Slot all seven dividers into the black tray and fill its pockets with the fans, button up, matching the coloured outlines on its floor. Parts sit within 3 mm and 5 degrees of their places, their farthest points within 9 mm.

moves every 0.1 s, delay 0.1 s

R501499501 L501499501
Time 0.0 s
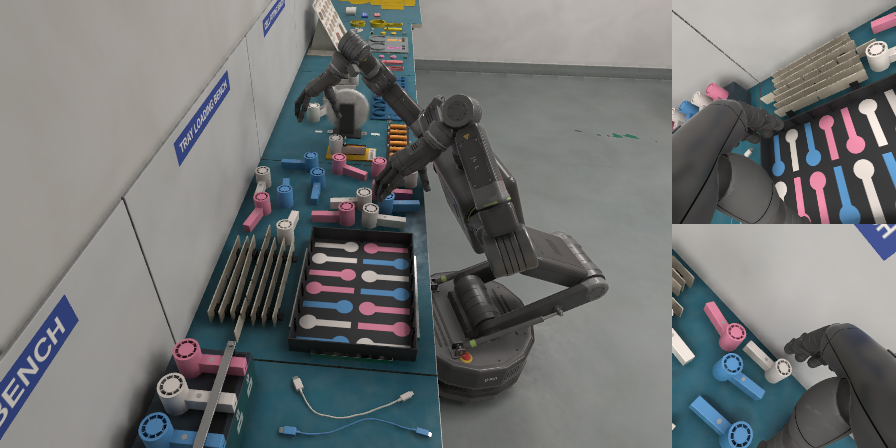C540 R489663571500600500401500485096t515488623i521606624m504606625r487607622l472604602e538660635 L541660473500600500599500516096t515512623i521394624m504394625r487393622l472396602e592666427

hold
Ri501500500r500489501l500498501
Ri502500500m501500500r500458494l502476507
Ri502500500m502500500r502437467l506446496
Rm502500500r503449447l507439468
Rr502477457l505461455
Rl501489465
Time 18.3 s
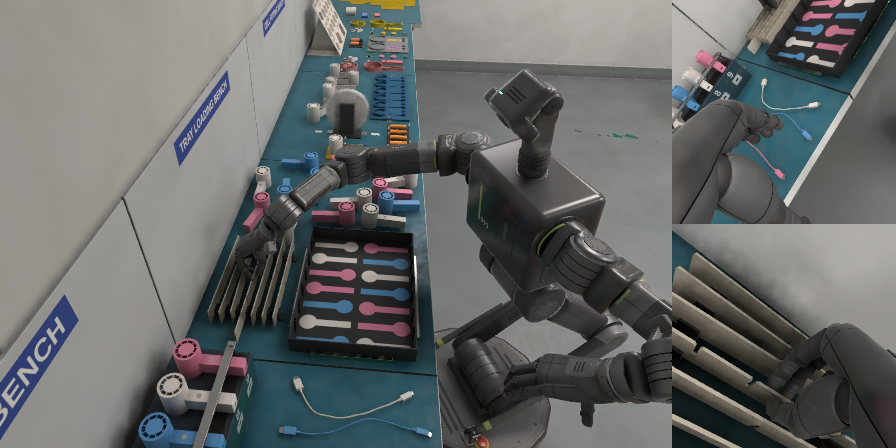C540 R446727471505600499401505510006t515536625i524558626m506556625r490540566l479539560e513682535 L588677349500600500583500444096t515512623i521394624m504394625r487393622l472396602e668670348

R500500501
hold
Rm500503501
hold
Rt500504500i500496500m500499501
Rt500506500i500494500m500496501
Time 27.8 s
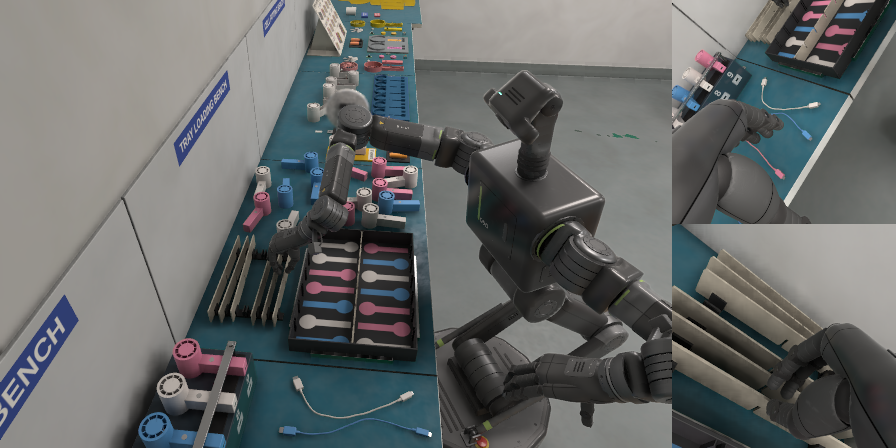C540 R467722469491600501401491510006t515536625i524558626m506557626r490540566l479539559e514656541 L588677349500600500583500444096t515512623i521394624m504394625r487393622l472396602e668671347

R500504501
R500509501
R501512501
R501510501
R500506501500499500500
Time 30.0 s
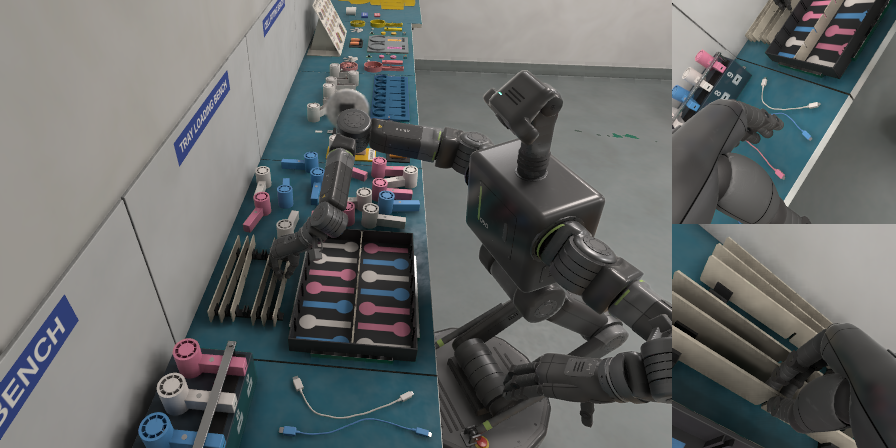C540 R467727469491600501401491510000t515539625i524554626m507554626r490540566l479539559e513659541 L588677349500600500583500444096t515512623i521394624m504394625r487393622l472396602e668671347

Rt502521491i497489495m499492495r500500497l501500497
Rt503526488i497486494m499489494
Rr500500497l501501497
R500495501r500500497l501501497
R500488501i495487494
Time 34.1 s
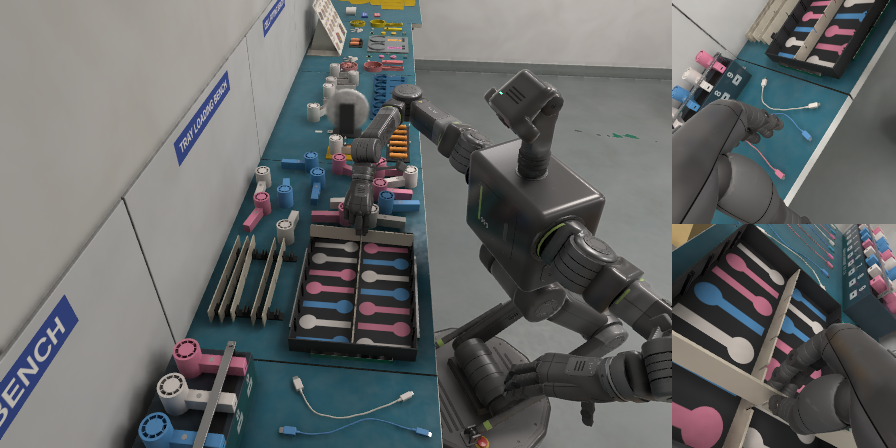C540 R519715500494599492486491401000t515541624i524553625m507554625r490543556l478542551e557665598 L588676349500600500583500444096t515512623i521394624m504394625r487393622l472396602e668670348

R501505500
R502503500500500500500
R501503500500500498500
R500504500500500496500
R499505501499500496500
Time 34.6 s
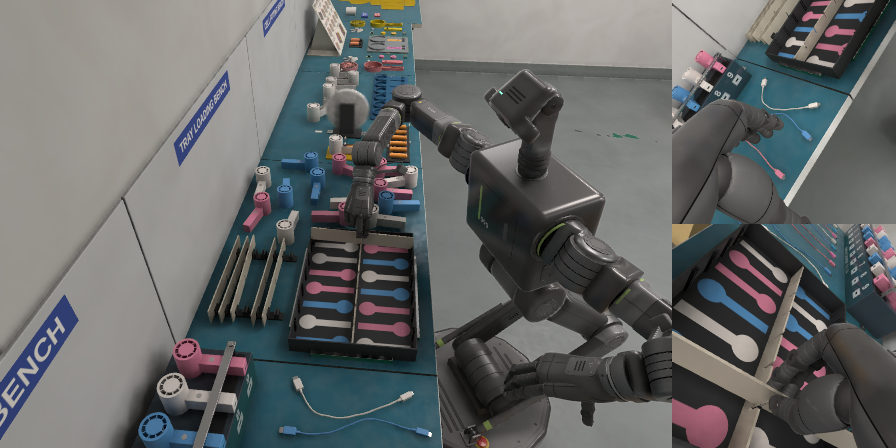C540 R520718500495600492486491401000t514541624i524553625m507554625r490543556l478542551e557665598 L588676349500600500583500444096t515512623i521394624m504394625r487393622l472396602e668670348

R498504501499500496500
R499503501
hold
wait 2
R499502500
R499505500
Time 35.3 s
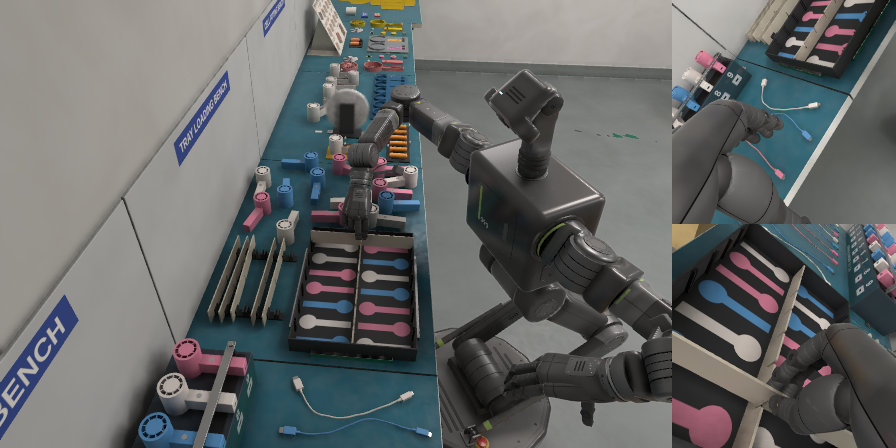C540 R520719500499600491486491402000t514541624i524553625m507554625r490543556l478542551e556665597 L588676349500600500583500444096t515512623i521394624m504394625r487393622l472396602e668670348

R499510501
R499514501
R499512501
hold
hold
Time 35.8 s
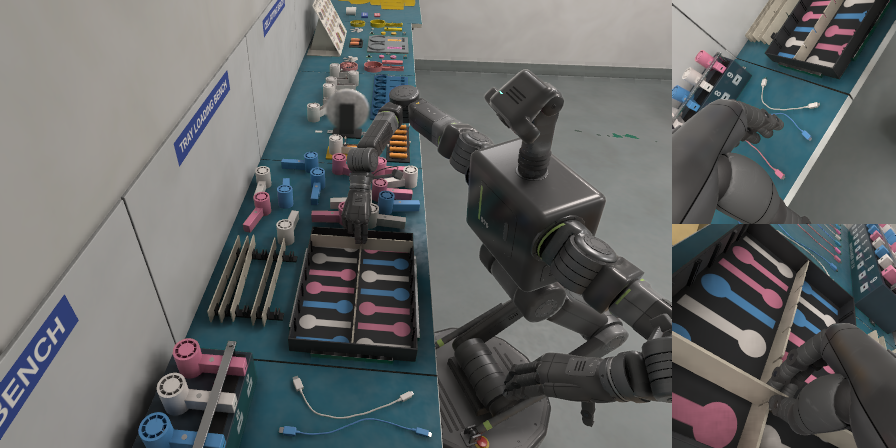C540 R519723500499600491486491401000t514541624i524553625m507554625r490543556l478542551e555666597 L588676349500600500583500444096t515512623i521394624m504394625r487393622l472396602e668670348

hold
Rt504519493i497490496m499493497
R499499500t501507498i499497499m500497499
R499498500t500499500i500501500m500501500
R499495500t500499500
R500489500t500498500i500502500m500502500
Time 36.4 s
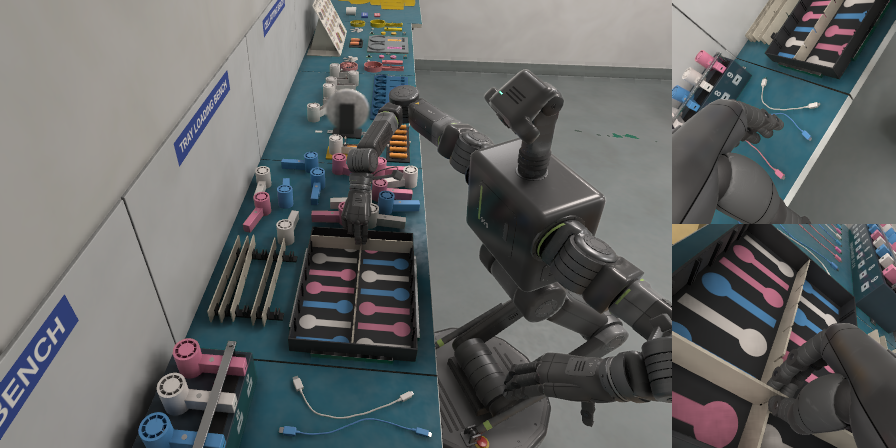C540 R519722500499600491486491401001t514539624i524555626m507555625r490543556l478542551e555665597 L588676349500600500583500444096t515512623i521394624m504394625r487393622l472396602e668670348

R500484501501499500500i500502500m500502500
R500487505508497499500t500495500i500506500m500505500r500499501l500499501
R500494508515496498500m500504500r500499502e483488491
R500501506513496499500t501496500r500498506l500499504
R499505503r500499504
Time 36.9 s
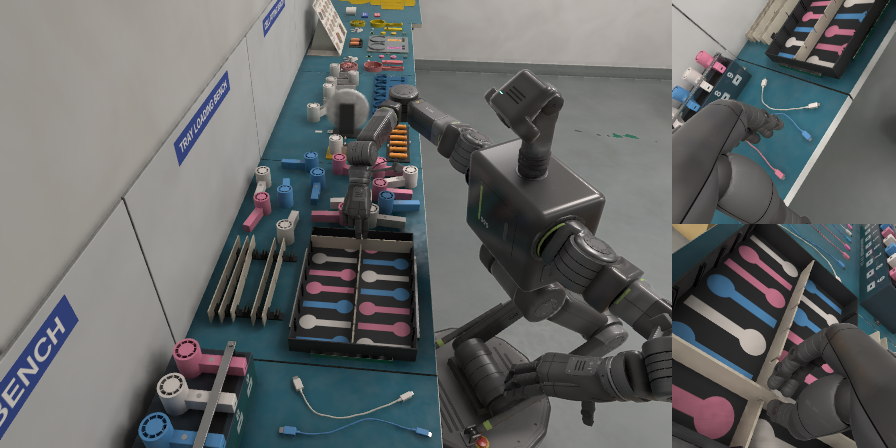C540 R520718503500600504489504401011t514534625i524560626m507560625r490542557l478541552e551662595 L588676349500600500583500444096t515512623i521394624m504394625r487393622l472396602e668670348

R500509501r500497504l501499506
R500511501r500499505l501500503
R500514500l500500503
R500516501r500501503l500500502
R500515501i500501500l501499502
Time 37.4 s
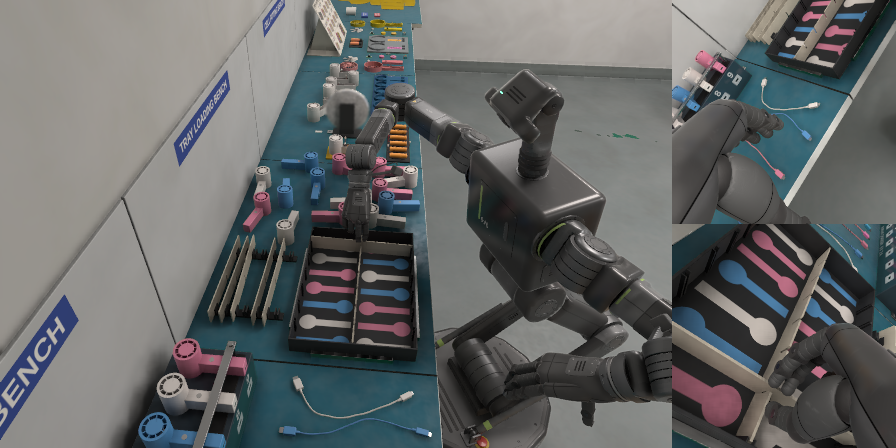C540 R520723503500600506491506401012t515534624i524560625m507560625r490540565l478540558e551663594 L588676349500600500583500444096t515512623i521394624m504394625r487393622l472396602e668670348

R500512501r500500501
R500511502
R500510503501500499500i501504501m499502501
Rt500499500i501505502
hold
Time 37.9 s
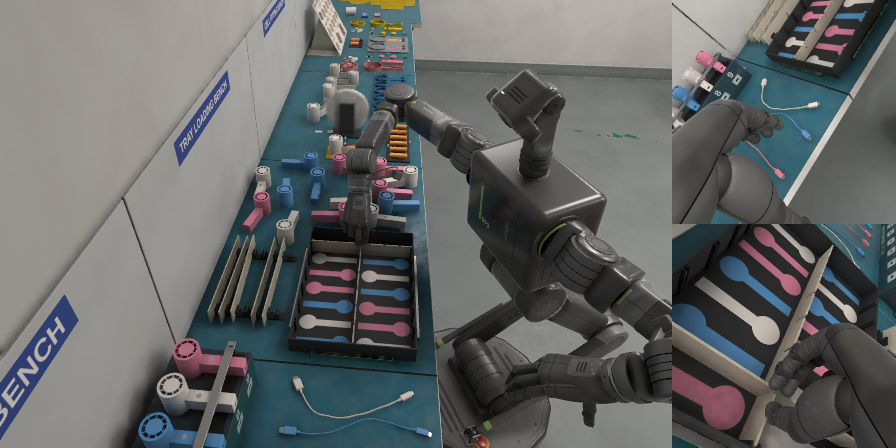C540 R520724502500600505490505401010t515534624i523558624m506559624r490540566l479539559e550663594 L589677349499600500583501444096t515512623i521394624m504394625r487393622l472396602e668670348

Ri501506502m500503502
R500506503t500502500i501501501m501499501
R500497503t500506499i500502501m500499500r500500499
R494486499501505500500t501514495i499497499m500495498r500500497l500500498
R483475492500513502500t502522492i498491497m499491496
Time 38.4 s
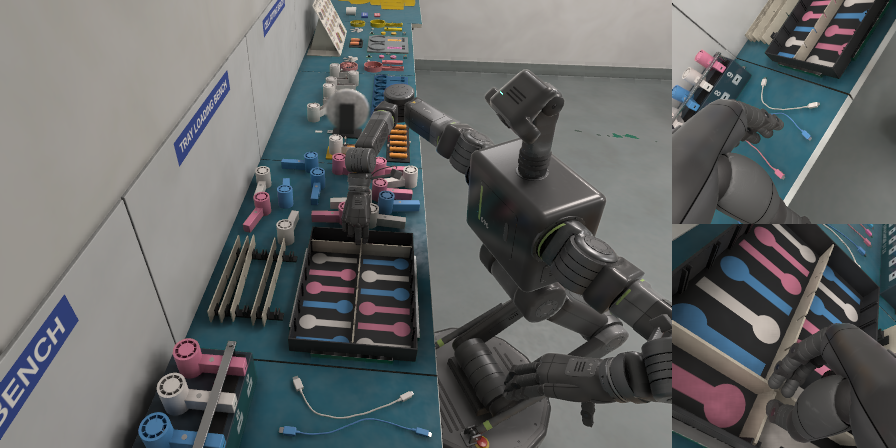C540 R519722503500600506488506401003t515540623i523558625m506557624r490540565l479539559e551663594 L588676349500600500583500444096t515512623i521394624m504394625r487393622l472396602e668670348

R469475483499523503500t502517493r500500497l501500497e483485488
R456486476499532504500t499490504i501503502m501503503r500500502l500500502
R448496471498538504500t499491503i501503501m501504502l500500502
R445500469497541504500t500494502i501502500m501502501r500501500l500501500
R444500469497542505500t500495502i500500501m500502501r500500501l500500501
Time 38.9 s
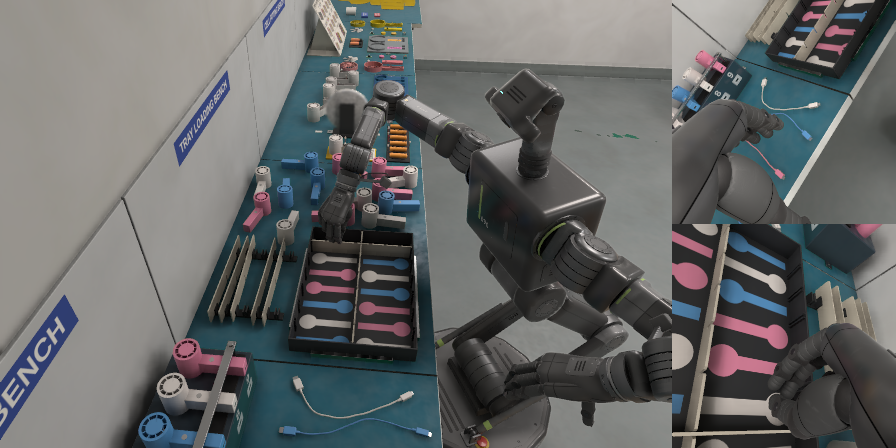C540 R498716491498600504438502422003t515540623i524558625m506557624r490540565l479539559e536656583 L588676349500600500583500444096t515512623i521394624m504394625r487393622l472396602e669670348

R446499470497541505500m500501501r500500501e460490450
R446500470496542505500t500497501e462492445
R446500470496541504500e465496440
R447502471496540504500e469501437
R450506473496538504500e474506436
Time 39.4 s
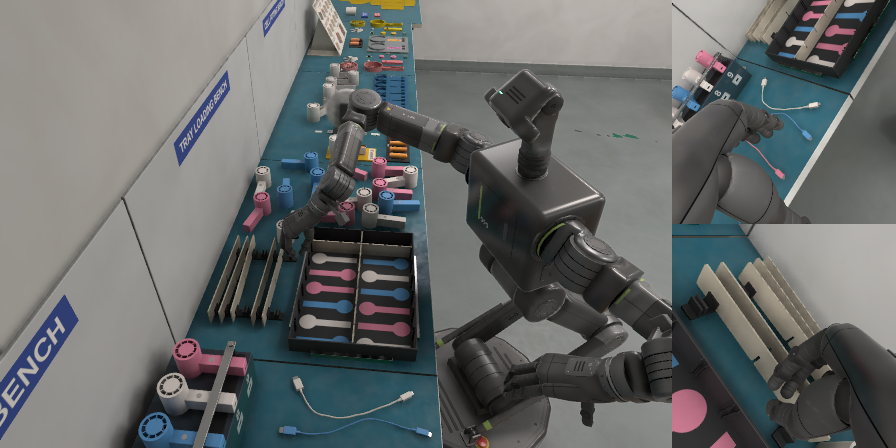C540 R468716474493600501401493488007t515536624i523557626m506558625r490540566l478539560e518653555 L588677349500600500583500444096t515512623i521394624m504394625r487393622l472396602e668671348

R462510479497530503500e482510447
R479517489498517502500e490511468
R493516498
hold
hold
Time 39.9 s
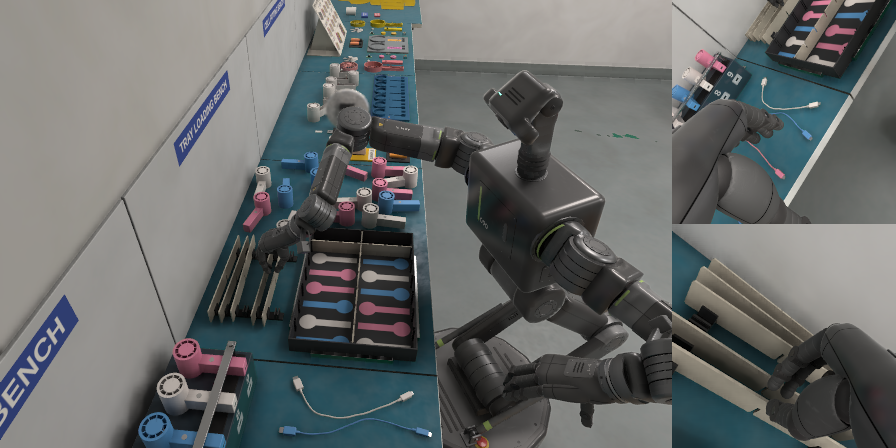C540 R460722469491600501401491509007t515536624i523557626m506558625r490540566l478539560e513657540 L588676349500600500583500444096t515512623i521394624m504394625r487393622l472396602e668671347

R501499501
hold
hold
hold
R501499502
hold
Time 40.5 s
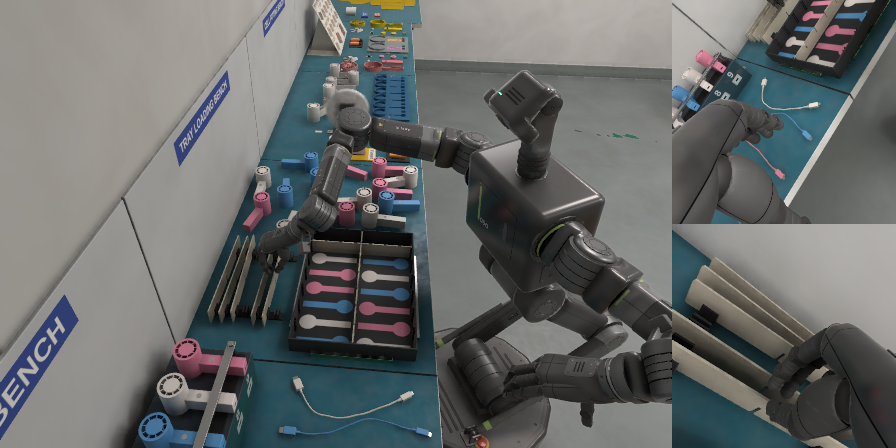C540 R460722469491600501401491509007t515536624i523557626m506558625r490540566l478539560e513657541 L588677349500600500583500444096t515512623i521394624m504394625r487393622l472396602e668671348

R501499502
hold
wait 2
R501504501
R501509501500501500500
R501512501
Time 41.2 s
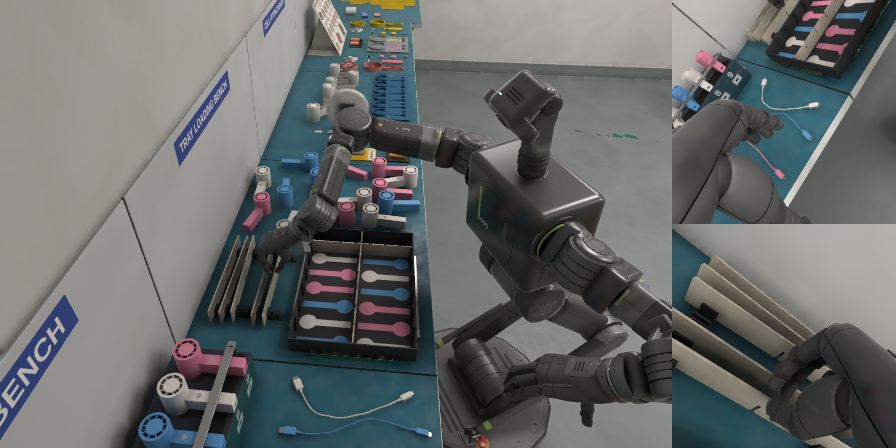C540 R460724470491600501401491510007t515536624i523557626m506558625r490540566l478539560e513658541 L588677349500600500583500444096t515512623i521394624m504394625r487393622l472396602e668671348

R500511501
hold
R501502501
R501500501
hold
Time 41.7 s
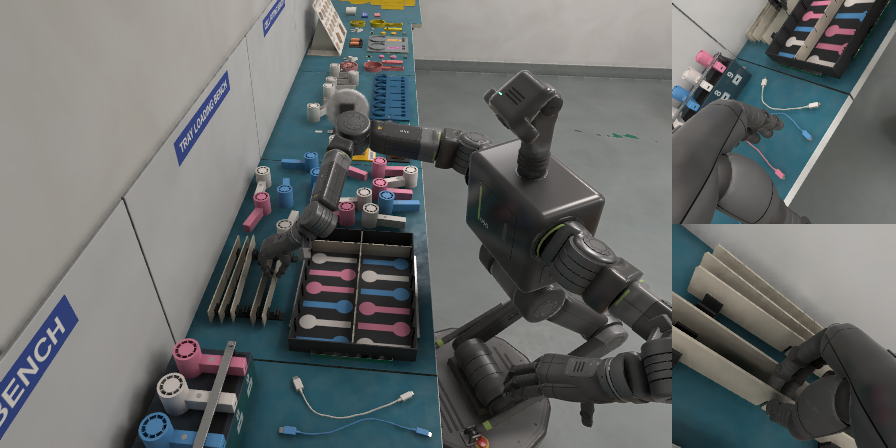C540 R460727469491600501401491510006t515536624i523557626m506557625r490540566l478539560e513660540 L588677349500600500583500444096t515512623i521394624m504394625r487393622l472396602e668671348

hold
Rt500505500i500493500m500495500
hold
Rt500505500m500495500
Rt500505499i499494498m500498499
Rt501514494i498491496m499494496r500501498l501500498
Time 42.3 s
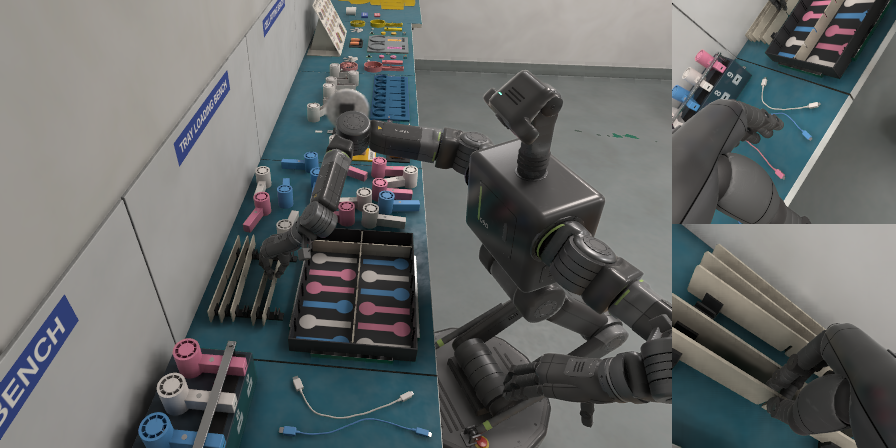C540 R460727470491600501401491510000t515538625i524553627m507554626r490540566l478539560e513660540 L588677349500600500583500444096t515512623i521394624m504394625r487393622l472396602e668671348

Rt503523489i497487494m499490493r500500497
R501495501t503526488i496486494m499489494r500500497l501500497
R501488501t503525489i496486494r500500497l501500497
R501477501r500500497
R500465501r500500497l500500498
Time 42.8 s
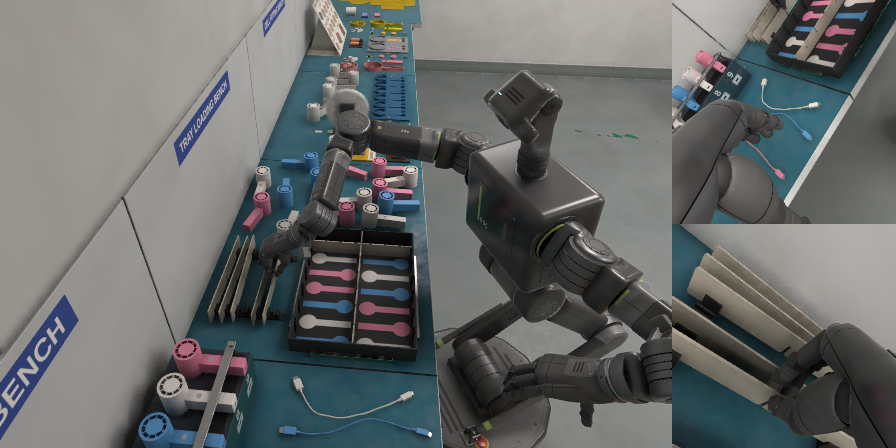C540 R460724470491600501401491510000t515540624i524552626m507553625r490540562l479539556e513658541 L588677349500600500583500444096t515512623i521394624m504394625r487393622l472396602e668671348

R507458503500495500500r500500497l500500498e506477511
R518459506501486499500
R532469510501475499500r500501497l500501498
R543485514501467499500
R550496517500461499500e524503556
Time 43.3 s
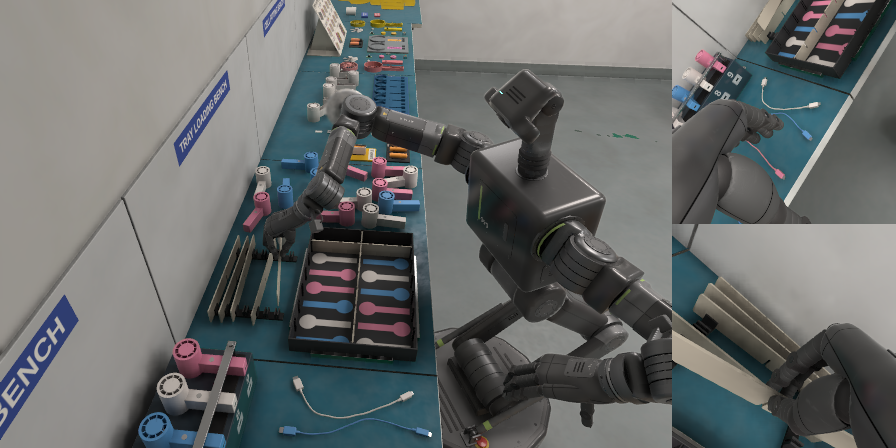C540 R472707473491600500402491480000t515540624i524552626m507553625r490541558l479540553e519651555 L588677349500600500583500444096t515512623i521394624m504394625r487393622l472396602e669670348

R552499516500460499500r499501499l500501499e527503553
R552499516500459499500
R553500515500459500500
R551500515500459500500r500501499l500501499
R552500516500459500500
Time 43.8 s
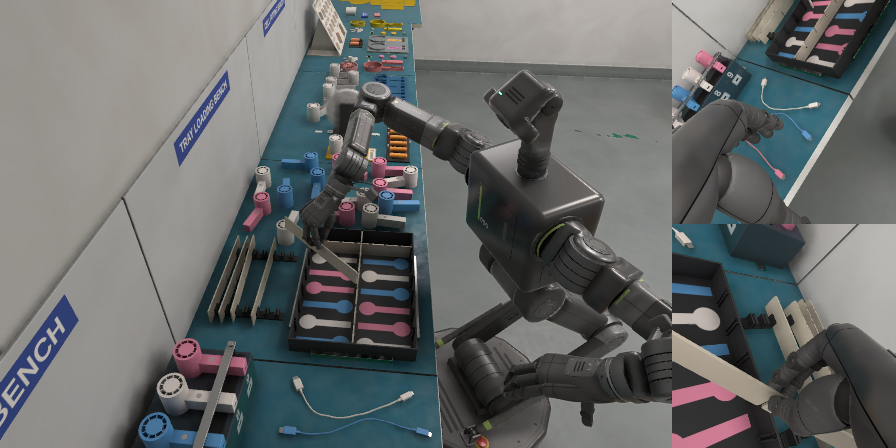C540 R495707480493600495434492426000t515540624i524552626m507553625r490542557l478541552e533654579 L588676349500600500583500444096t515512623i521394624m504394625r487393622l472396602e668671348

R550501515500460501500
R547504514499463501500
R536510511499471500500e515508513
R520516506500483500500
R507516503500493499500
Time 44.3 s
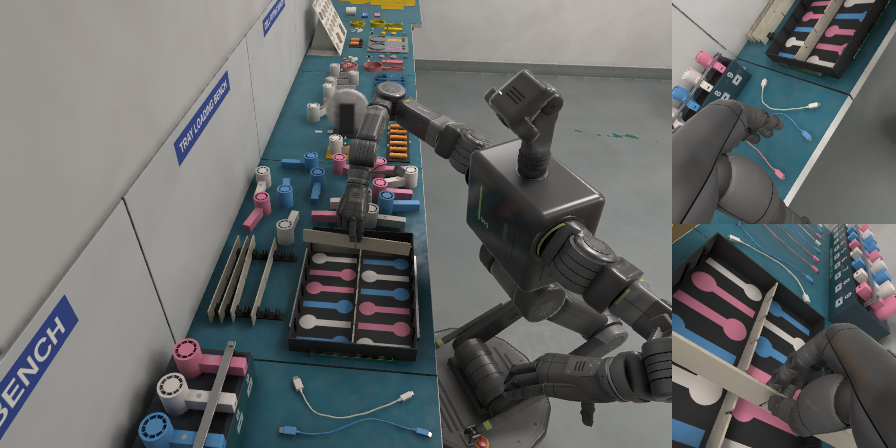C540 R518710486494599491489491401000t515540624i524552626m507553625r490542556l478542551e543659589 L588676349499600500583501444096t515512623i521394624m504394625r487393622l472396602e669670348

R501510501
hold
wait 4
R499500500
hold
R499499500
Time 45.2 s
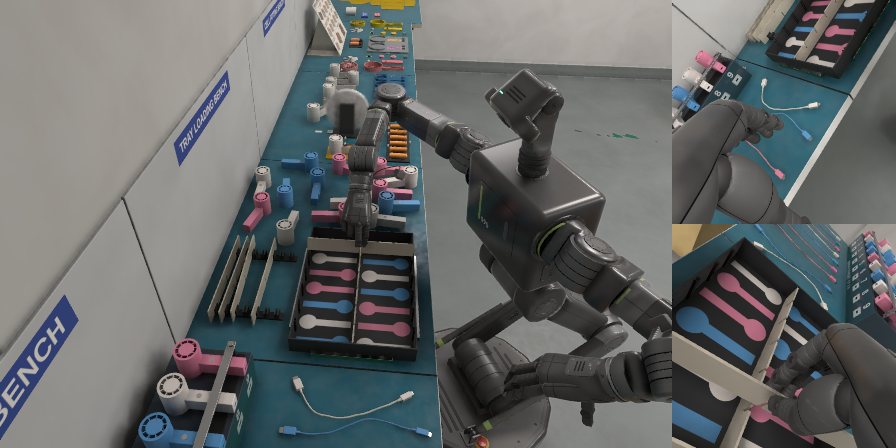C540 R518713486496600491490491401000t515540624i524552626m507553625r490542556l478542551e543660588 L588676349500600500583500444096t515512623i521394624m504394625r487393622l472396602e669670348

hold
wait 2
R500500500501502501500t504525489m498489494r500501499
R500501500502504501500
R500502499
R500503500
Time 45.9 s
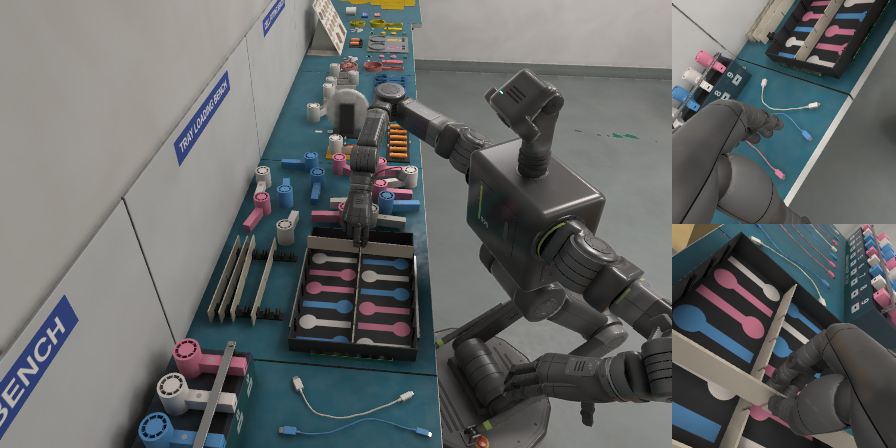C540 R518713486494600493487493401000t515540624i524552626m504553625r490543556l478542551e542659588 L588676349500600500583500444096t515512623i521394624m504394625r487393622l472396602e669670348

R499504500500501501500
R500504501
R500506501500500501500
R501507501
R501506500
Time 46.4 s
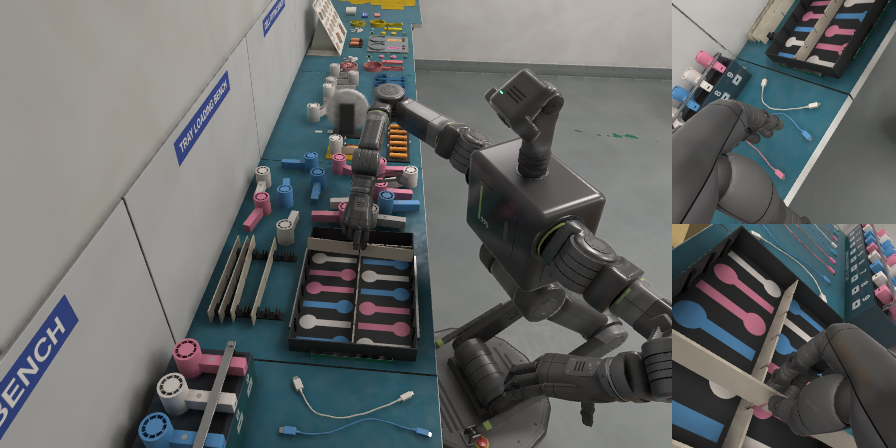C540 R518716486493600493487492401000t515540624i524552626m504553625r490543556l478542551e542660588 L588676349500600500583500444096t515512623i521394624m504394625r487393622l472396602e669670348

R502503500
R501503500500500498500
R500504501500500497500
R498504501499500496500
R498504501499500496500
